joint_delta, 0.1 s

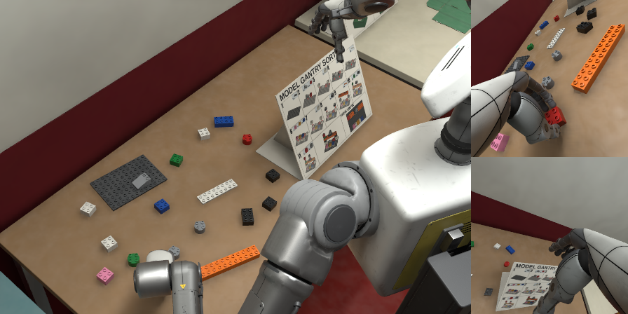R joints 92 50 -58 110 -110 96 -104, 560 -53 500, 0 0 -100, 100 0 0, 104, tips 9 -10 133, 25 112 135, 7 113 135, -11 113 131. L joints -34 45 -5 122 41 -41 -7, 321 442 27, 0 0 -100, -94 35 0, 32, tips 15 -27 134, 26 -73 136, 7 -76 135, -11 -43 71. Torso joints 931. Base. Camera -386 624 1306, 61 -30 -74, -37 -93 7

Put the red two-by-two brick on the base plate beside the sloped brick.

L502501495492504507493494t500499500i500503500m500504500r500500500 B500500500
